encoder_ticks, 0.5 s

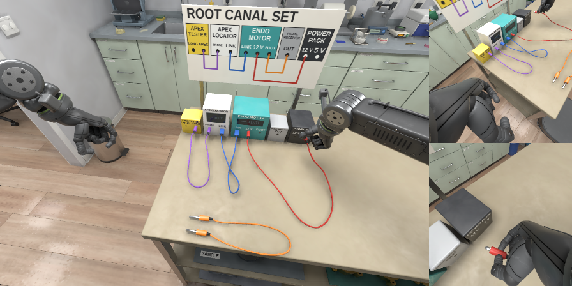R joints 87 46 -95 88 71 -70 135, 621 -218 95, 27 56 -78, 23 -82 -52, 1, tips 14 28 90, 16 46 91, 5 37 53, -9 36 47, -18 35 43. L joints 113 84 -106 111 109 -77 13, 405 331 191, -45 -18 -87, -86 35 37, 18, tips 14 -18 91, 14 -61 91, 5 -36 62, -8 -33 55, -18 -33 50. Torso joints 754. Base. Head 8 46. Camera 134 12 545, 69 10 -72, 14 -99 0
3033,2572,970,3050,2855,1257,3580,1,14,28,90,16,46,91,5,37,53,-9,36,47,-18,35,43,3333,3005,839,3310,3290,1169,2201,18,14,-18,91,14,-61,91,5,-36,62,-8,-33,55,-18,-33,50,754,0,0,2048,2138,2570

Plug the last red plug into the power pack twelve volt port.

2952,2478,976,2900,2820,1301,3729,0,15,40,84,19,35,84,5,37,53,-9,36,47,-18,35,43,3333,3005,839,3311,3290,1169,2200,18,13,-18,91,14,-61,91,5,-36,62,-8,-33,55,-18,-33,50,754,0,0,2048,2137,2569
